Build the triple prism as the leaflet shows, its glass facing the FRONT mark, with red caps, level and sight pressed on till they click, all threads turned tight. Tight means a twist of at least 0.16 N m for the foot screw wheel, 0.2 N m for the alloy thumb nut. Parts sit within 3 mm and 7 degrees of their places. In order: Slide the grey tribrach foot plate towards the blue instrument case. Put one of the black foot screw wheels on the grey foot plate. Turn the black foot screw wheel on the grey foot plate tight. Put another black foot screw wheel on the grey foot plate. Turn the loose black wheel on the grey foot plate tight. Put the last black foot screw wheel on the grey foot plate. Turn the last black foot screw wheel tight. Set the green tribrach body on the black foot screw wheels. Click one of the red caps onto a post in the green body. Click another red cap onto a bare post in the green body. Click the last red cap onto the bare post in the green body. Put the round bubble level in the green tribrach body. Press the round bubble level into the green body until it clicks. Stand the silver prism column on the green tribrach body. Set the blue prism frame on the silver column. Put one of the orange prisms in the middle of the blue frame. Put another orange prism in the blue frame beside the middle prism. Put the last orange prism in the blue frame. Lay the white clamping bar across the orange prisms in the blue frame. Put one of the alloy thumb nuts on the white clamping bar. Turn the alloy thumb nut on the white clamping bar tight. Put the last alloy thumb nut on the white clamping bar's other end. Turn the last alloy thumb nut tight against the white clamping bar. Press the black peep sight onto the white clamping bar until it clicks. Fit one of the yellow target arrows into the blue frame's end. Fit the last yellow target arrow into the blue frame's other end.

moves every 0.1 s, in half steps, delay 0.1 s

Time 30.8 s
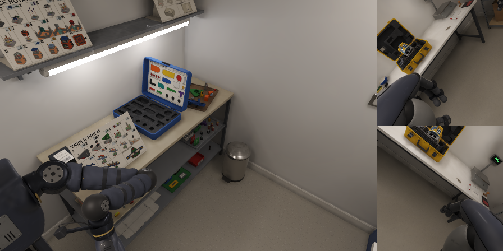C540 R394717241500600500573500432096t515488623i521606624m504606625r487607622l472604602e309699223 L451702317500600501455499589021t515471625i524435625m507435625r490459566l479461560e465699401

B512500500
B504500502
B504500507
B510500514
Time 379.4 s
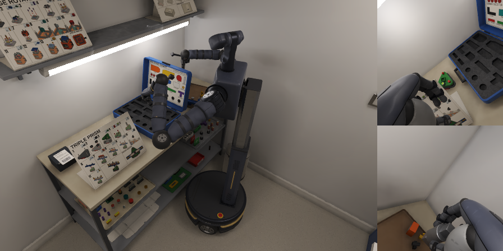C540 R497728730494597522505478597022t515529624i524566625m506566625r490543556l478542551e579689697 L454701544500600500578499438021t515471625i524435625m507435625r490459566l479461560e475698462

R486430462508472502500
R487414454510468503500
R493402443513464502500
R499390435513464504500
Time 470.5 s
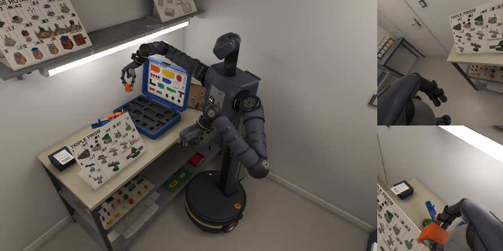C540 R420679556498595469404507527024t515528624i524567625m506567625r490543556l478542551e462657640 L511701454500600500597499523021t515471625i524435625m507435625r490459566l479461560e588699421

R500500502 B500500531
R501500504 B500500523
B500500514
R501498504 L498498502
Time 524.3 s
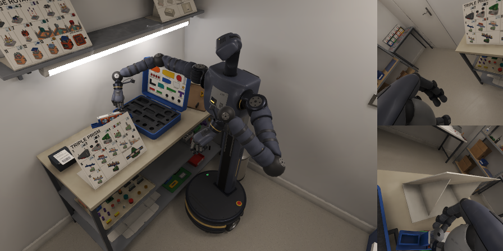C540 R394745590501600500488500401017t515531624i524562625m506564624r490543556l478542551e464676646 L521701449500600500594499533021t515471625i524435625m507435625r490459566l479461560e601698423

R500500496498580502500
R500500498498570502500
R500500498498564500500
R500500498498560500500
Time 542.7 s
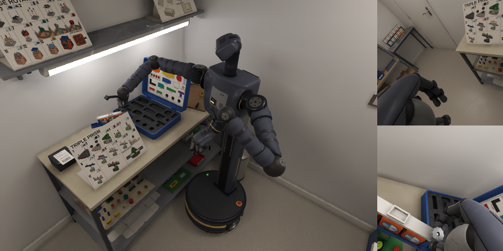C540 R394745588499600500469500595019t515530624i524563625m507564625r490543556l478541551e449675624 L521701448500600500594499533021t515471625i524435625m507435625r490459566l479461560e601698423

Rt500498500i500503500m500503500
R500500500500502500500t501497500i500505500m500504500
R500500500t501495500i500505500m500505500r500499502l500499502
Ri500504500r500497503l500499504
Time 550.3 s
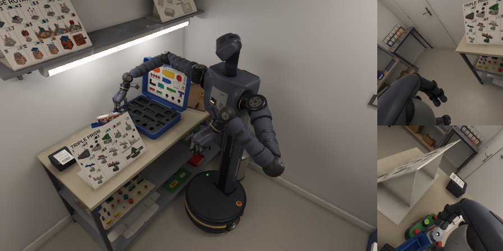C540 R394745589500600501449501414033t515523624i524571625m506571625r490540566l479539560e469677651 L521701449500600500594500533021t515471625i524435625m507435625r490459566l479461560e600699423

R498500498500408500500t500504500i500491500m500491500
R496496498500400500500
R500502498500404498500t500504500i500496500m500496500
R500500498500416500500t500503500i500502500m500498500
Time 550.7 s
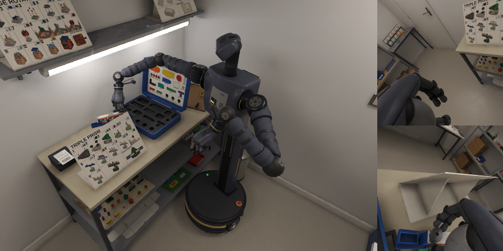C540 R394745589500600501521501402022t515526624i524564625m506563625r490540566l479539560e455676634 L521701449500600500594500533021t515471625i524435625m507435625r490459566l479461560e600699423

R500500500500446500500t500503500
Rt500503499i499497499
R502500502502520500500t501510497i499492498m500496498r500500497l500500498
R504502502502556500500i499493499l501500497
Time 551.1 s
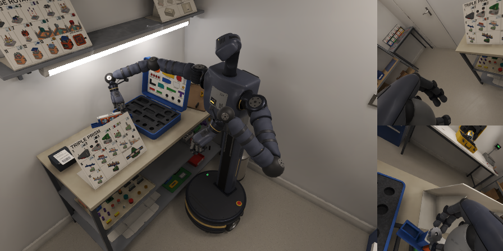C540 R393745588500600500551500414022t515528624i524566625m506563625r490540566l479539560e451677626 L521701448501600500594499533021t515471625i524435625m507435625r490459566l479461560e600699423

R504500504500584500500t501507499i499496500m500497499r500500497
R502500504500598500500t502508498i499495499m500497499r500500497l501501497
R502498500500598502500t503510498m500496499r500500497
R502500498498592502500t503512497i499493498m500495498r500500497l500500498
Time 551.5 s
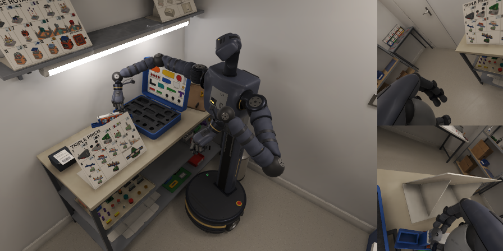C540 R394746589500600501490501401019t514529624i524564625m506562625r490540562l479539556e463676645 L521701449501600500594499533021t515471625i524435625m507435625r490459566l479461560e600699423

R502500498498582502500t503514496i499493498m500494498r500500497l500500498
R502498498498572500500t503516495i499492497m500494497l500500498
R502498498498564502500r500501497l500501498
R502498498500560502500t504517495i498490497m500492497l500501498
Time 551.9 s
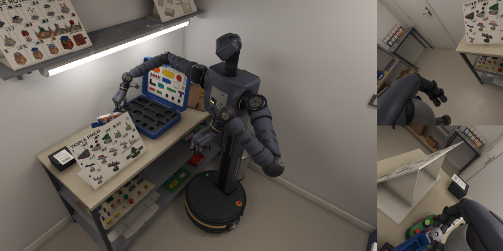C540 R394745589500600500442501419018t514530624i524563625m506562624r490540559l479540554e470677651 L521701449501600500594499533021t515471625i524435625m507435625r490459566l479461560e600699423

R502498498500560502500
R502498498500560500500r499501499l500501499
R504500498500566500500
R502500496500572500500
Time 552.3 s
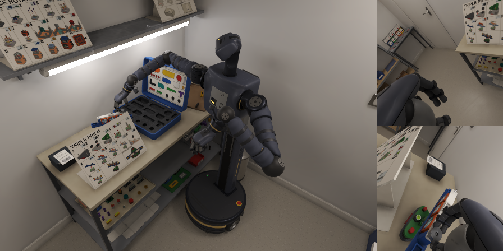C540 R394745588500600500410500457018t515530624i524564625m506561625r490541557l478541551e472677653 L521701449501600500594499533021t515471625i524435625m507435625r490459566l479461560e600699423

R500500496500582500500i498489497r500501499
R500500496502592500500
R500500496502602500500e444488443 Le500498500
R498500496502606500500
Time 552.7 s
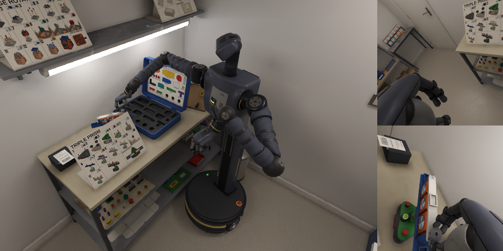C540 R395745588500600500402500518018t515530624i524563625m506561624r490542556l478541551e464676646 L521700449500600500594500533021t515471625i524435625m507435625r490459566l479461560e600699423

R496498496502608502500
R498502496502610500500t504516496i498490497m499493498r500501499
R498502496502600500500e449492415
R498502496502584498500t504513496i499492497m500495498
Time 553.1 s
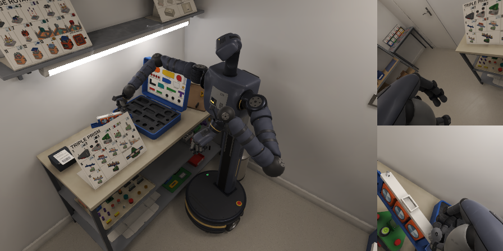C540 R394745588499600500444500583018t514529624i524563625m506561625r490543556l478541551e452674629 L521701449500600500594500533021t515471625i524435625m507435625r490459566l479461560e600699423

R498502498500558498500t502506499i500497499m501498499
R500502498500532500500t500499500i500501500m501501500r500499500
R500502498500512500500t500498500i500502500m500502500
Rt501497500i500503500m500503500
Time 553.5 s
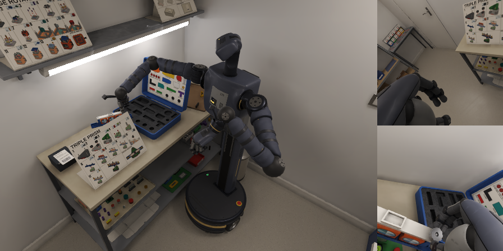C540 R394745588499600500476500597019t514528624i524563625m506562625r490543556l478541551e449674623 L521701448500600500594500533021t515471625i524435625m507435625r490459566l479461560e600699423

Rt501496500i500504500m500504500
Rt500496500i500506500m500508500r500498502l500500502
Rt500497500m500508500r500499506l500499503
Rm500507500r500499505l501498506
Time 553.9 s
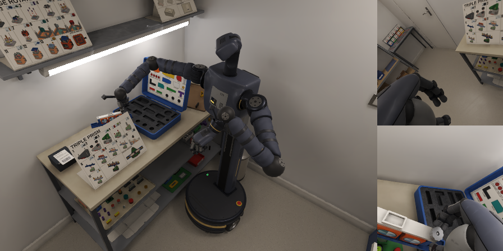C540 R394745587500600500477500597030t514524624i524569625m506569625r490541557l478541552e448674622 L521701448501600500594499533021t515471625i524435625m507435625r490459566l479461560e601699423

R500500502i499501500m500501500
Rr500501504l500500503
R500500502500486500500m500498500l500500502
R500500500500456500500l500500502
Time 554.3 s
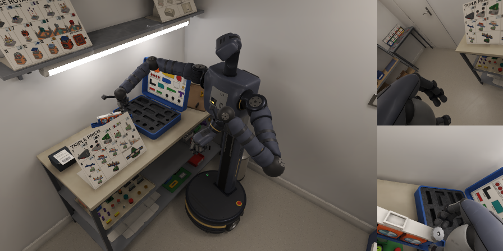C540 R394745588500600500476500597034t514523624i523571625m506572625r490541563l479540557e449674623 L521701448500600500594499533021t515471625i524435625m507435625r490459566l479461560e601699423

R502500502500426500500r500500502
R504498504500404500500t501500500
R504498504500394500500r500499501
R504500504500390500500
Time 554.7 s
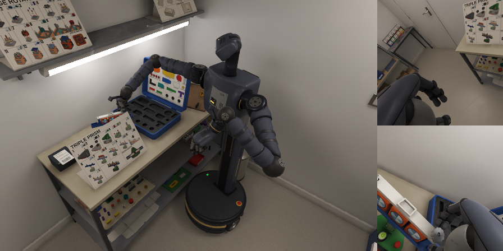C540 R394745588500600500427500568033t515523624i523571625m506571625r490541565l479539559e457675638 L521701448501600500594499533021t515471625i524435625m507435625r490459566l479461560e600699423

R502500502500390500500
R502500502500394500500
R500500502498402500500
R500500504498412500500
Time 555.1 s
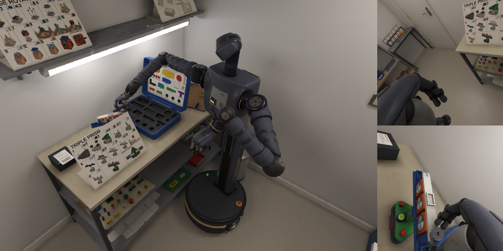C540 R395746588501600501400501505033t515523624i523571625m506571625r490540566l479539559e467676649 L521701449500600500594499533021t515471625i524435625m507435625r490459566l479461560e600699423

R498498504498422502500
R498498502498432500500
R498498500498438500500
R498500500498440500500
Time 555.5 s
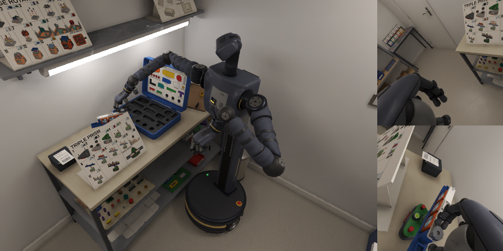C540 R395745589500600501417501444033t515523624i523571625m506571625r490540566l479539559e472677653 L521701449500600500594499533021t515471625i524435625m507435625r490459566l479461560e600699423

R498502502500438500500
R498500502500434500500
R498500502500430500500
R498500500500422500500
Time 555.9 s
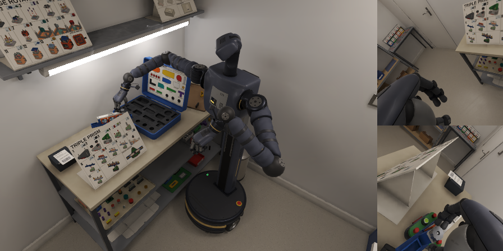C540 R394746589500600501451500413033t515523624i523571625m506571625r490540566l479539559e468677650 L521701449500600500594500533021t515471625i524435625m507435625r490459566l479461560e600699423

R498500498500410500500t500504500i500496500m500495500e444490441 Le498500500
R498498498500398498500
R496494496500398500500t500504500i500496500m500495500
R500502496500408500500t500504500i500501500m500495500
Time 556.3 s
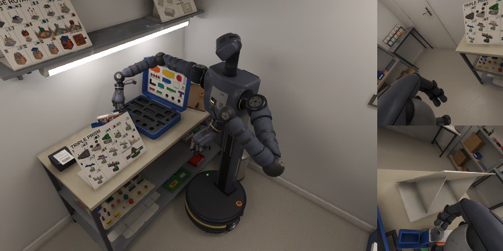C540 R394745589500600501508501400028t515525624i523569625m506568625r490540566l479539559e459675639 L521701449500600500594500533021t515471625i524435625m507435625r490459566l479461560e600699423

R500502498500432500500t500504500m500495500
R502500502500466498500
R502500504502504500500t500501500i500498500m500499500
R502500504502544500500t500505498i500495499m500498498r500500499l500500499e523490546
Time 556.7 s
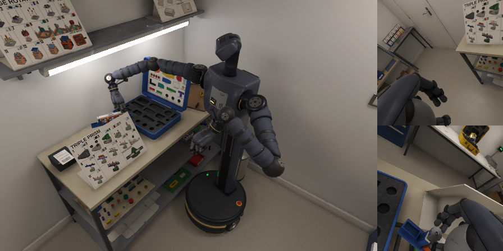C540 R394745589500600500554500416023t515529624i523569625m506563626r490540566l479539559e450677626 L521701448501600500594499533021t515471625i524435625m507435625r490459566l479461560e600699423

R502500504500574500500t500509497i500494499m500496498r500500497l501500497
R504500502500596500500t501511497i500495499m500495498
R504498500500604500500t503511497i499495499m500495498r500500497
R504498500498598502500t503512497i499494499m500494498r500500497l500500498
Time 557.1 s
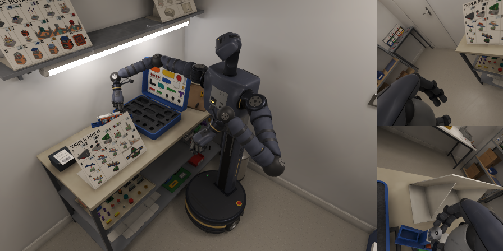C540 R394746589500600501500501400018t514531623i524566625m506562625r490540563l479539557e462675643 L521701449501600500594499533021t515471625i524435625m507435625r490459566l479461560e601698423

R504498498498588502500t503514496i499493498m499493497l500500498
R502498496498578502500i499492498r500500497l500500498e542512540
R502498496498570502500t503516495i499491497m500492497r500500497l500501498
R502498498498564502500m500493498l500501498
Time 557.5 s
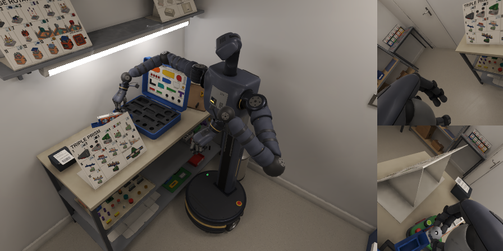C540 R394746589500600501442501419017t514532623i524566625m505561624r491540560l479540554e471677652 L521701449501600500594499533021t515471625i524435625m507435625r490459566l479461560e600699423

R502498498498560500500r500501498l500501498
R502498498500560500500
R502498496500564500500
R502500496500570500500t504516495i498491498r499501499l500501499
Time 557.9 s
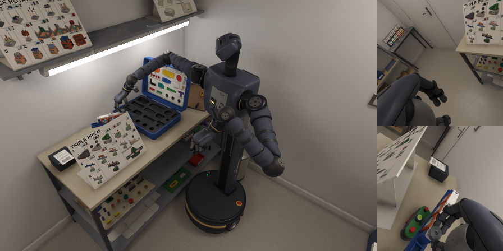C540 R394746589500600500412500453016t514532624i524565625m506561625r491541558l479541552e472677653 L521701449501600500594499533021t515471625i524435625m507435625r490459566l479461560e600699423

R500500496500580500500
R500500496502590502500
R498500496502600500500r500501499e446488447 Le502500500
R498502496500608500500
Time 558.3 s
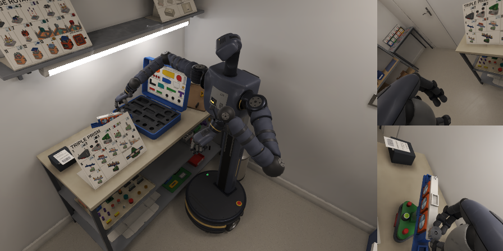C540 R395745589500600500400500503016t515532624i524566625m506560624r490542557l478542551e468677650 L521700449500600500594500533021t515471625i524435625m507435625r490459566l479461560e600699423

R496500496502610500500
R498504496502612500500e434486406
R498502496502606500500
R498502496502592498500
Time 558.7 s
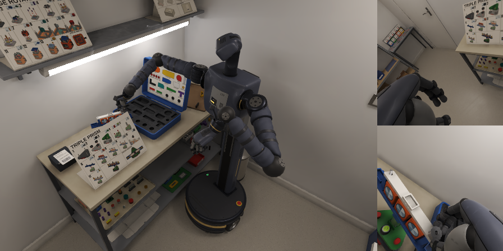C540 R394745588499600500440500580016t515532624i524565625m506560624r490542556l478542551e452673630 L521701449500600500594500533021t515471625i524435625m507435625r490459566l479461560e600699423

R498504498500570498500t502509498i499495499m500497499
R498504498500542498500t500501500i500499500m500499500
R498504500500520498500t500499500i500501500m500501500
Rt500498500i500503500m500503500
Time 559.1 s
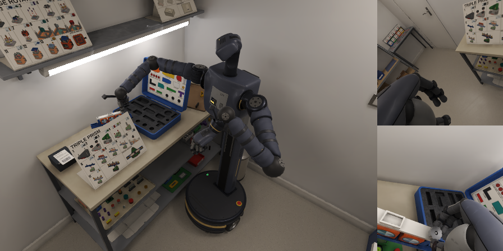C540 R394745588499600500480500598018t514530624i524566625m506561625r490542556l478542551e448674622 L521701448500600500594500533021t515471625i524435625m507435625r490459566l479461560e600699423

Rt501497500i500504500m500504500
Rt501494500i500506500m500508500r500499502l500499501
Rt501494500i500503500m500509500r500499504l501498503
R502500500i500501500m501509500l501498506
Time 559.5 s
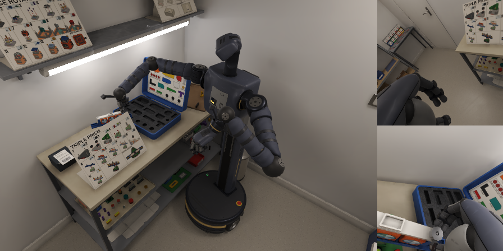C540 R394746588500600500481500598026t515527624i524570625m506565625r490542556l478542551e448674622 L521701448501600500594499533021t515471625i524435625m507435625r490459566l479461560e600699423

Rm501503500r500499506l500500504
R502500500500480500500r500499505l500499503
R500500500500448500500m500498500r500499505l500500502
R500500502500418500500r500500502e532494561
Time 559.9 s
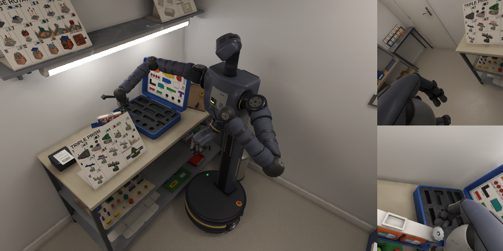C540 R394746588500600500471500596034t515523624i524571625m506572625r490540564l478540557e450674625 L521701448501600500594499533021t515471625i524435625m507435625r490459566l479461560e600699423

R500500504500398500500r500500502l500500502
R502498502500390500500
R502498502500386500500
R500498500498388500500l501500501
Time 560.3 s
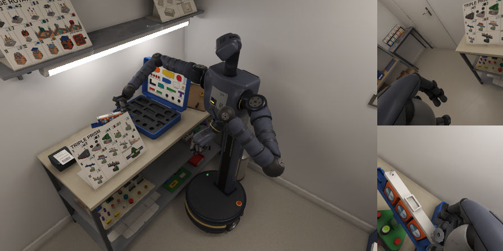C540 R394746588501600501414500550034t515523624i524571625m506571625r490540566l478539559e461675642 L521701449500600500594499533021t515471625i524435625m507435625r490459566l479461560e600699423

R500500502498394500500
R500500502498404502500
R498498502498414502500
R498498500498424500500
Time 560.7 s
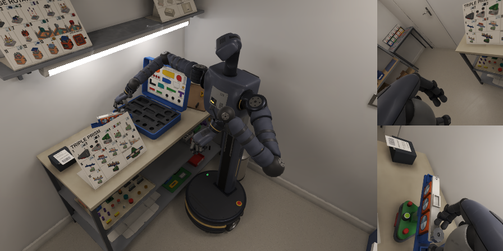C540 R394746588500600501403500477034t515523624i524571625m506571625r490540566l479539560e471677652 L521701449500600500594499533021t515471625i524435625m507435625r490459566l479461560e600699423

R498500500498432500500
R498500502498436500500
R498498502500438500500
R498498500500436500500
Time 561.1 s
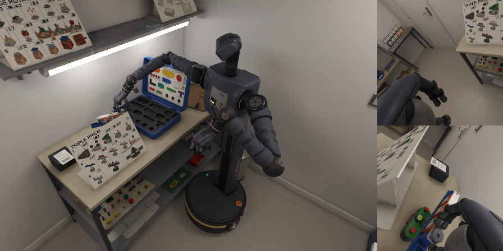C540 R394746588500600500422500438034t515523624i524571625m506571625r490540566l479539560e472677653 L521701448500600500594499533021t515471625i524435625m507435625r490459566l479461560e600699423

R498500500500432500500
R500500500500426500500
R500500500500418500500e453492456
R498500500500406500500t500506500i500495500m500494500
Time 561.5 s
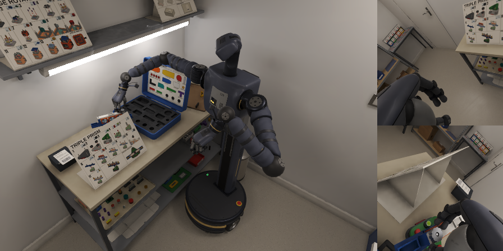C540 R394746589500600501468501405034t515523624i524571625m506571625r490540566l479539560e464676646 L521701449500600500594500533021t515471625i524435625m507435625r490459566l479461560e601699423

R498500498500396500500t500509500m500491500e431492412 Le502498498
R500500498500394500500t500504500i500495500m500496500
R496494496500404500500t500503500i500495500m500496500
R500500498500430498500i499498500m500499500
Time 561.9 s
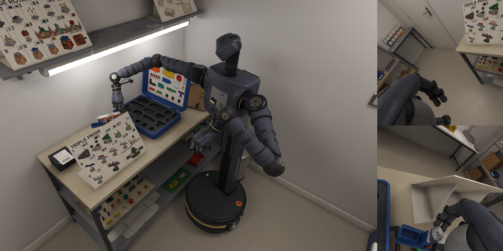C540 R393745589499600500541500409022t515529624i524566626m506565625r490540566l479539560e451676627 L521701448501600500594499533021t515471625i524435625m507435625r490459566l479461560e601698423

R502502500502466498500t501509498i499495499m500496499r500500497l500500498
R502502504502504500500t501516495i499493497m500494497
R502500504502540500500t501517495i499492497m500494497r500500497l501500497
R502500504500570500500t501517495i499489497m500493498r500500497l501500497
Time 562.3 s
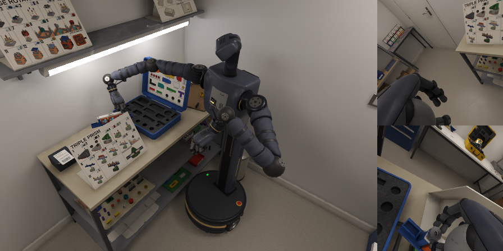C540 R393746588500600500554500416018t515531624i524565625m506562624r490540564l479539558e450677626 L521701448501600500594499533021t515471625i524435625m507435625r490459566l479461560e601698423

R504500502500590500500r500500497
R504498502500598502500r500500497l500500498
R504498500500596502500t505516495r500500497l500500498
R502500500498590502500i498491497l500500498
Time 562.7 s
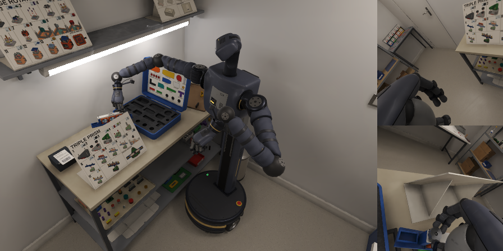C540 R394746589500600501502501400017t513531624i524564625m507561624r490540561l479539555e459676640 L521701449501600500594499533021t515471625i524435625m507435625r490459566l479461560e601698423

R502498498498580502500t506515495r500501497l500501498
R502498498498570500500
R502498496498564500500t505515496i498492498m499495498l500501498
R502500498500560502500r499501499
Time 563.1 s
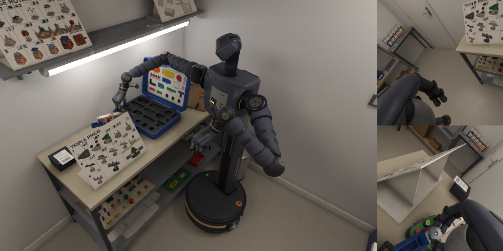C540 R394746589500600500441501419017t514531624i524564625m507561624r491541558l479540553e470677652 L521701449501600500594499533021t515471625i524435625m507435625r490459566l479461560e601698423

R502500498500556502500t504516495i498491497r499501499l500501499
R502500498500556500500t504515495l500501499
R500500498498560500500
R500500496500560500500t504514496r500502499
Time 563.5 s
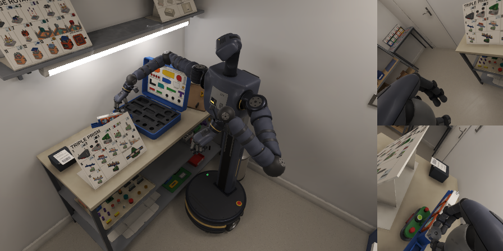C540 R394746589500600501413500451017t515531624i524565625m506561624r490541557l478542551e472677653 L521701449500600500594499533021t515471625i524435625m507435625r490459566l479461560e601698423

R500500496500556500500t504516495
R500500496500544502500i499490497m500495497
R500500498500524502500
hold
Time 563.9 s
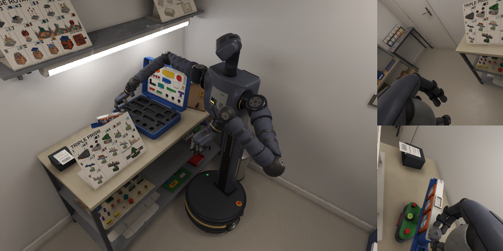C540 R394745588499600500401499485016t514531624i524564625m506560624r490543556l478542551e470677652 L521701449500600500594499533021t515471625i524435625m507435625r490459566l479461560e601698423

Rt505516495i498490497m500495498
hold
Rt503509498i499494499m500497500
Rt500501500i500499500m500499500
Rt500499500i500501500m500501500
Rt500498500i500503500m500503500
Rt501497500i500504500m500504500
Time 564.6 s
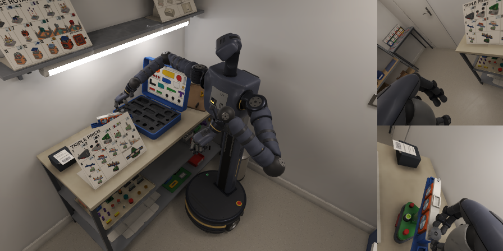C540 R394745588499600500401499486019t514529624i525565625m506561624r490543556l478542551e470677651 L521701449500600500594499533021t515471625i524435625m507435625r490459566l479461560e601698423

Rt501493500i500507500m500509500r500499502l500499501
Rt501492500i499505500m500509501r500497503l500499504
Rt501494500r500498506l500499503
Rt501498500r500500505l501499505
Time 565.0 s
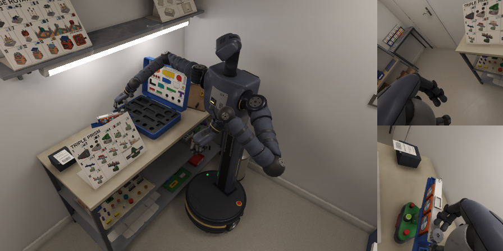C540 R394746588499600500401499486034t514522624i524572625m506570625r490541558l478541553e470677651 L521701448501600500594499533021t515471625i524435625m507435625r490459566l479461560e601698423

Rr500500504l500500503
Rm501501500l500500503
Rr500500502l500500502
Rr500500502
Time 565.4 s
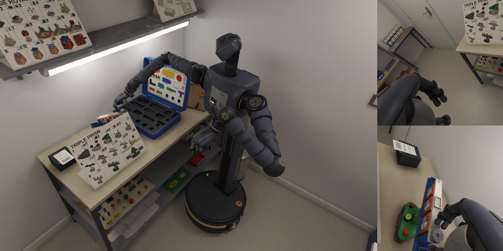C540 R394746588499600500401499486036t515521624i524572625m507572625r490541564l478540558e470677651 L521701448500600500594499533021t515471625i524435625m507435625r490459566l479461560e601698423

Rr500500502
Rl501500501
R500500500500490500500r500499501
R500500502500470498500l500499501
R502500502500454498500l500499501
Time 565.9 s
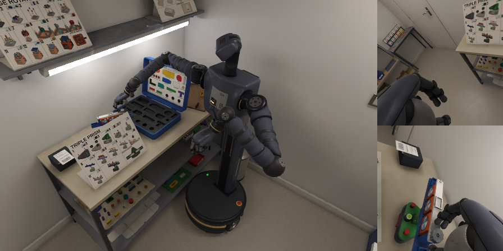C540 R394746588500600500403500476036t515521624i524572625m507572625r490540566l479540559e471677652 L521701448500600500594499533021t515471625i524435625m507435625r490459566l479461560e601698423

R502500502500446500500
R500500504500442500500
R498500504500444500500
R498500502500448500500
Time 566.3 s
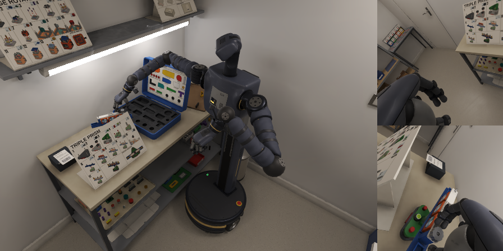C540 R394746589500600501420500440036t515521624i524572625m507572625r490540566l479539560e472677653 L521701449500600500594499533021t515471625i524435625m507435625r490459566l479461560e601698423

R500500500500456500500
R500498500498468500500t500507500i500492500m500493500
R500498500500484500500t500503500i500498500m500499500
R502500500500494500500t501515497i499492498m499493498r500501498l500500499
